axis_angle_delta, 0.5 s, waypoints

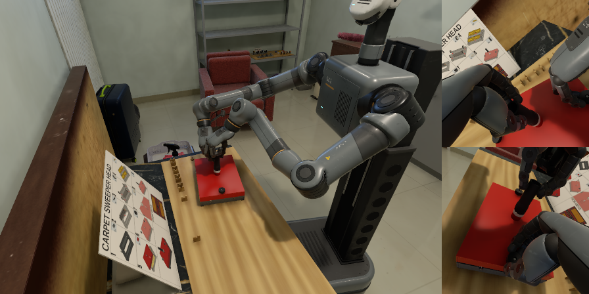R 558 -164 78, -20 4 -98, 22 97 0, 17, tips 17 27 123, 25 60 124, 6 61 124, -14 43 56. L 554 -54 153, -1 -1 -100, -98 -17 1, 20, tips 16 -28 124, 25 -65 125, 6 -65 125, -13 -40 67. Base. Camera 633 766 748, -10 -82 -56, -99 13 -3

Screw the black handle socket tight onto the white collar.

right position: 0.0 0.0 0.0; gripper: 0.2; thumb: 0.1 1.0 -0.2; index: 0.0 -0.3 -0.1; middle: 0.0 -0.6 -0.2; ring: 0.0 0.0 0.0
left position: -0.1 0.0 0.0; rotation: 0.07 0.01 1.00 9.0; gripper: 0.1; thumb: 0.2 -1.6 -0.5; index: -0.1 0.9 -0.3; middle: 0.0 0.9 -0.3; ring: 0.0 0.0 -0.3
base: 0.0 0.0 0.0
